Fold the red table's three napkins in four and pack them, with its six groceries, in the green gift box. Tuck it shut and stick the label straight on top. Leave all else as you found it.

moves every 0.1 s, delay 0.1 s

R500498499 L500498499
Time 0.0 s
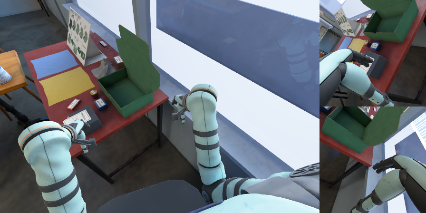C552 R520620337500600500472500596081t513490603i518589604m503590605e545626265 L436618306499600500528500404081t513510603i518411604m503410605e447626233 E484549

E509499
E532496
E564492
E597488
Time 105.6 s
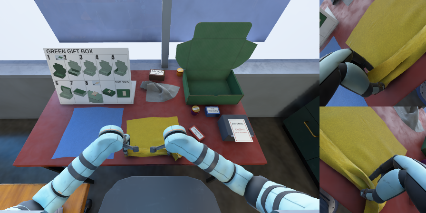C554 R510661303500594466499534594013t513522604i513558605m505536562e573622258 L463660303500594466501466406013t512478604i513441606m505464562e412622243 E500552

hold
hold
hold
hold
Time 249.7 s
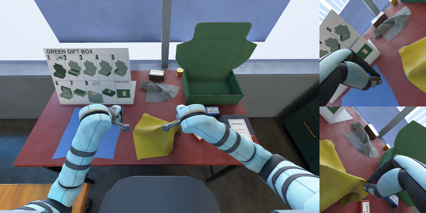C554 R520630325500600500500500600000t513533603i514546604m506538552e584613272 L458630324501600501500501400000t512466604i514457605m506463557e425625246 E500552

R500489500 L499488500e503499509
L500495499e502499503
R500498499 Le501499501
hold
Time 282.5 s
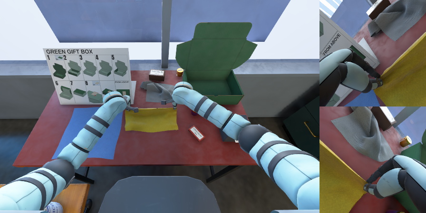C555 R520657360500599483500517599000t513533603i514546604m506538552e572602290 L458657358500600500501500400000t513470604i515458605m505462552e423617269 E500552

R501501502497500500500 L500501502495500500500
R500503503496500500500 L501503505493500500500
R500504504495500500500 L501504507491500500500
R500505504495500500500 L500505508490500500500
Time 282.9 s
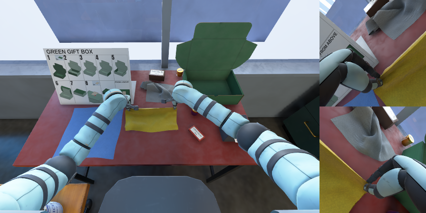C554 R520658361500598479500521598000t513533603i514546604m506538552e570601292 L458658359500600494501494400000t513470604i515458605m505462552e425616272 E500552

R500504505495500500500 L500505508490500500500
R500504504494500500500 L500505507490500500500
R500504503495500500500 L500505507490500500500
R501503503496500500500 L500503506492500500500
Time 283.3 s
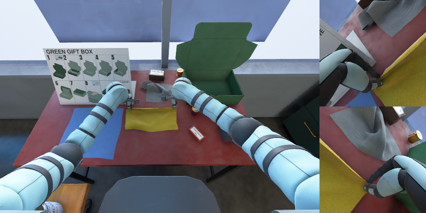C555 R520661363500596470499530596000t513533603i514546604m506538552e565598295 L458661362500598478501478402000t513470604i515458605m505462552e429611281 E500552

R500501502497500500500 L501501503495500500500
L501500501497500500500
hold
hold
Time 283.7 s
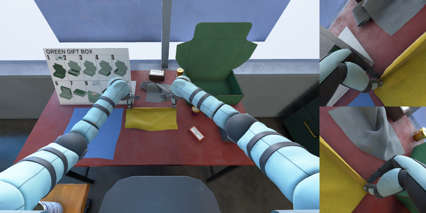C555 R520662364500594466500534594000t513533603i514546604m506538552e561596296 L459663364500595469501469405000t513470604i515458605m505462552e432607286 E500552

hold
Rt501504499i501496499m500500501 Lt501493498i501507497m500500501
Rt501498500i500502500m500499504 L500498499t500499499i499499499m500501504
Rt500491501i499509501m499499507 Lt500506500i498489500m500502507
Rt500489501i498511501m499499508 Lt500508500i497486500m500501506
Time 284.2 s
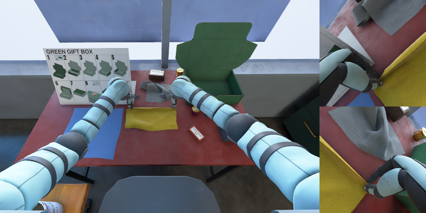C555 R520662364500594466500534594000t513533604i514546605m506538553e561597296 L459662364500595469501469405000t513470604i515458605m505462553e432607286 E500552

R500498499 L500498499t500508501i498486501m500499504
Rm500499503 Li499492500m500499503
Rm500500502 Li500497500m500500502
L500498499m500500502
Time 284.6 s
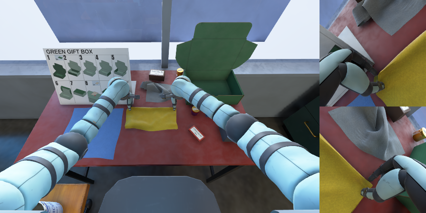C555 R520662364500594466500534594011t513523605i513556605m505537561e561596296 L458662364500595469501469405011t512477604i513444605m505463560e432607286 E500552

R501498499
R501497499 L500497499m500500501
R500497500 L500496500
R500497500
R500496499 L500497499
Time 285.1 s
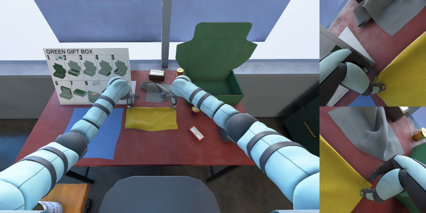C555 R520662364500594466500534594012t513522605i513557606m505537562e561596296 L458662364500595469501469405012t512478605i513443605m505463562e432607286 E500552

hold
L500498499
hold
hold
R500490498501498500500t500498500i500502500 L501489497502502500500t500503500i500497500
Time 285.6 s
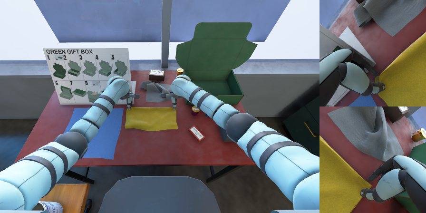C555 R520662364500594466500534594012t513522605i513557606m505537562e561596297 L458662365500595469501469405012t512478605i513443605m505463562e432606286 E500552

R500481496503496500500t500492500i500507500 L501480495504505499500t500508500i500492500e490503495
R500477494505493500500t500489500i500511500 L502478494505508499500t500511500i500489500e487503494
R500479492506490501500i500509500 L502480493505510499500
R499486490505487501500e518501497 L504486495505513499500
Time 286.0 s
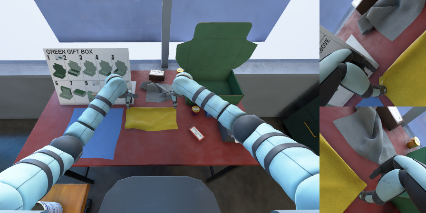C555 R520654363502596472492529595023t513515605i513564606m505537562e566597295 L459654363498597475492475403024t512486605i513435605m505463562e429608284 E500552

R497494489503484502500 L505493497504515499500
R495497488503484502500 L507497497503516498500
R494498486503484502500 L507498497503516498500
R493498484503484502500 L508497497503516498500
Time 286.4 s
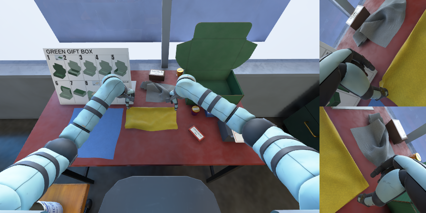C555 R518652358506597479469522592028t513511605i513567606m505537562e574598293 L461652362495598481470481407029t512489605i513432605m505463562e425609282 E500552

R491497484504484502500 L509497497503517498500
R490498484504484502500 L510497498503517499500
R490498483503484502500 L511498498503516499500
R490498484503484502500 L511498498503516498500
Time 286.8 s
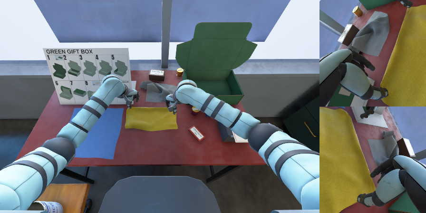C555 R514652353508599485449517585028t513511605i513567606m505537562e578600290 L465652362493599487449485415029t512489605i513432605m505463562e423608283 E500552

R489499484503484503500 L511498498503516498500
R488499485503484503500 L511498498503516498500
R489498486503483502500 L511498498503516498500
R489499487502483502500 L511499498502516498500
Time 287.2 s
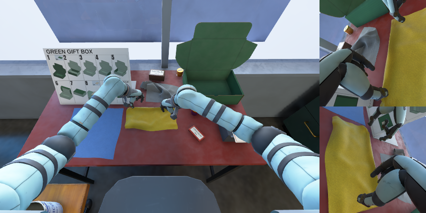C555 R509652346507599493427510568028t513511605i513567606m505537562e580601288 L470651361493600494427491432029t512489605i513432605m505463562e423607284 E500552

R488500488501484502500 L512500498501516498500
R488501489501484502500 L512501498501516498500
R487501489501484502500 L513502498501516498500
R486502489500484502500 L514502498501517498500
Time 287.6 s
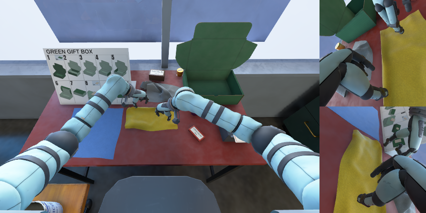C555 R503652341506600497412506547028t513511605i513567606m505537562e580601288 L475652361495600497413494452029t512489605i513432605m505463562e426605287 E500552

R486504489500483502500 L513503498501517498500
R484505490500483503500 L514504499501516498500
R484505491501484502500 L515505498501516498500
R484505490501484502500 L515506498501517498500
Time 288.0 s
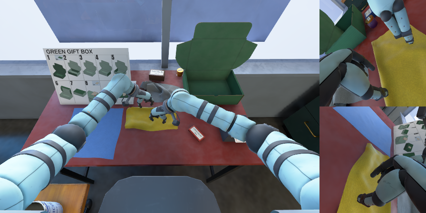C555 R497655337503600498403503524028t513511605i513567606m505537562e576601290 L482655361498600499403497475029t512489605i513432605m505463562e431602291 E500552

R484506490501484502500 L514505499501516499500
R486505492500487502500 L512504499501513499500
R490503495500491501500 L510503498501509499500
R495500497501495501500 L505500498500505500500
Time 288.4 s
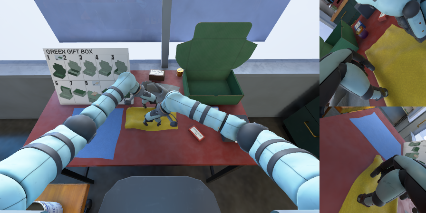C555 R491658334500600500400500504028t513511605i513567606m505537562e570602291 L487658361500600500400500496029t512489605i513432605m505463562e440597296 E500552

hold
R500498499500500500500
R501499499
hold
hold
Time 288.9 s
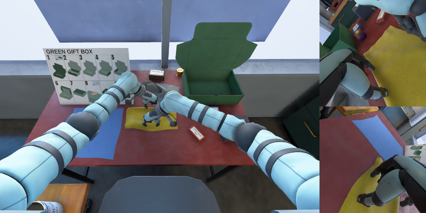C555 R489658333500600500400500499028t513511605i513567606m505537562e569602291 L488658361500600500400500500029t512489605i513432605m505463562e443595297 E500552

hold
Le505501499
hold
R499499499 L501499499e507500499
R499501501 L500501500e507497501
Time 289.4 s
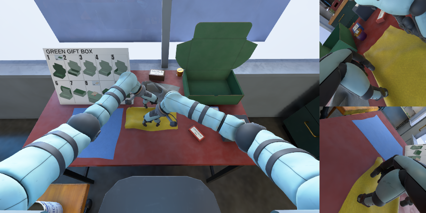C555 R489658333500600500400500500028t513511605i513567606m505537562e569602291 L488658361500600500400500500029t512489605i513432605m505463562e444596297 E500552

R499503502 L499503500500500499500e506495503
R499505503500500501500 L500504501e506491505
R499506502 L500506501501499499500e507489506
R499506501500500501500 L499506500e508489506
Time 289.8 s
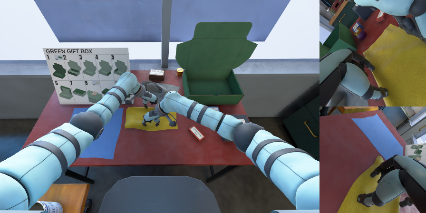C555 R489660334499600500400499500028t513511605i513567606m505537562e567602291 L488660362501600500400501500029t512489605i513432605m505463562e446594298 E500552

R499506500 L499505499500500499500e511486508
R500507499500500501500 L500506498e513482510
R500506499 L501505497e511484509
R500504499 L500503496e506491504
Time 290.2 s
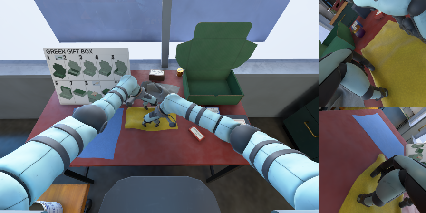C555 R489663335498600500400498499028t513511605i513567606m505537562e565603290 L488664362503600500400503500029t512489605i513432605m505463562e450589301 E500552

R500502499 L499501496e502498500
L499501496e500501499
L499501497500500500500e500502499
Lt503499500
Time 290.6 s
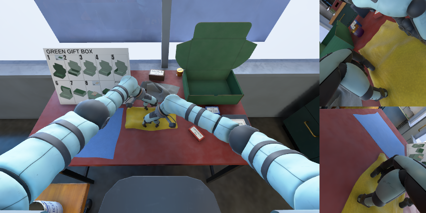C554 R488664336498600500400498499029t512511604i513567606m505537562e564603291 L488664363502600501400502500029t511489605i513432605m505463562e452586303 E500552

L499501497
hold
Rt500504500i500496500 Lt502496500i500504500
Rt500506500i500495500 Lt502495500i500505500
Ri500495500
